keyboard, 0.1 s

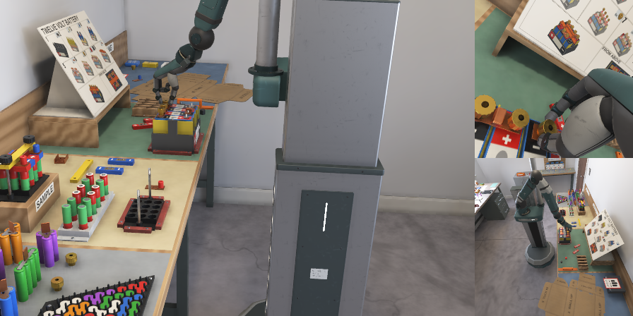R -206 478 1649, 0 100 0, -92 0 39, 6, tips 12 33 124, 17 63 125, 7 45 70. Base. Camera 1431, 1 37 93, 100 -4 0

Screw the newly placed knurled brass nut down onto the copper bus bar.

> x6 thumb -3 -12 4 index -2 13 4
